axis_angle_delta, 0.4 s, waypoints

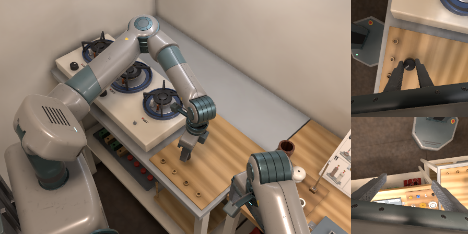R 432 -263 274, 0 0 -100, 0 100 0, 128. L 467 122 62, -10 14 -99, 80 59 1, 33. Base. Camera 108 -522 1135, 28 58 -77, 90 -44 0

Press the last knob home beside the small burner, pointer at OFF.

right position: 0.0 0.1 0.1; rotation: -0.87 0.49 0.04 0.1
left position: -4.4 8.3 3.0; rotation: 0.00 0.01 1.00 49.7; gripper: 2.3
base: 0.0 0.0 0.0
